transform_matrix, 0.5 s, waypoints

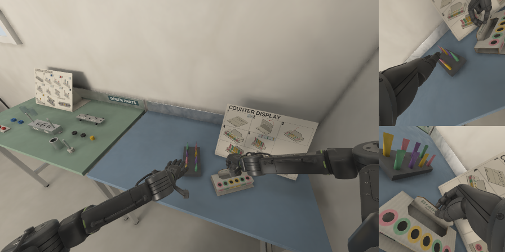R 499 -306 70, 7 0 -100, 100 2 7, 4, tips 12 31 104, 20 48 105, 5 48 105, -8 34 47, -18 35 43. L 463 -41 113, 8 -3 -100, -90 43 -9, 25, tips 46 -87 62, 23 -121 81, 4 -129 85, -15 -122 82, -33 -103 71. Base. Camera 137 -20 691, 74 -17 -65, -22 -98 0
right matrix: -0.022 0.998 0.066 0.499 1.000 0.022 0.004 -0.306 0.003 0.066 -0.998 0.070; gripper: 0.004; thumb: 0.012 0.031 0.104; index: 0.020 0.048 0.105; middle: 0.005 0.048 0.105; ring: -0.008 0.034 0.047; little: -0.018 0.035 0.043
left matrix: -0.431 -0.899 0.081 0.463 -0.902 0.430 -0.034 -0.041 -0.004 -0.088 -0.996 0.113; gripper: 0.025; thumb: 0.046 -0.087 0.062; index: 0.023 -0.121 0.081; middle: 0.004 -0.129 0.085; ring: -0.015 -0.122 0.082; little: -0.033 -0.103 0.071
base: 0.000 0.000 0.000

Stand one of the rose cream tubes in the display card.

right matrix: -0.331 0.944 -0.002 0.507 0.944 0.331 0.005 -0.293 0.005 0.000 -1.000 0.130; gripper: 0.023; thumb: 0.012 0.021 0.104; index: 0.020 0.058 0.105; middle: 0.005 0.057 0.105; ring: -0.008 0.034 0.054; little: -0.018 0.034 0.048
left matrix: -0.440 -0.895 0.070 0.463 -0.898 0.439 -0.034 -0.040 -0.001 -0.078 -0.997 0.114; thumb: 0.047 -0.087 0.062; index: 0.022 -0.121 0.081; little: -0.033 -0.104 0.072
